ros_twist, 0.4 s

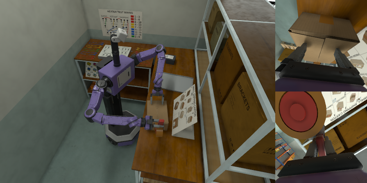R 688 -256 283, 79 59 -16, -51 78 37, 26. L 499 9 133, 27 -43 -86, 84 54 0, 94. Base. Camera 927 -859 1276, -42 56 -72, 81 59 -1

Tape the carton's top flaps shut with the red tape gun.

right_twist: {linear: {x: -0.104, y: 0.162, z: 0.033}, angular: {x: -0.52, y: -0.33, z: 0.00}}
right_gripper: {position: 0.016}
left_twist: {linear: {x: 0.000, y: 0.000, z: 0.000}, angular: {x: 0.00, y: 0.00, z: 0.00}}
left_gripper: {position: 0.094}
cmd_vel: {linear: {x: 0.000, y: 0.000}, angular: {z: 0.000}}
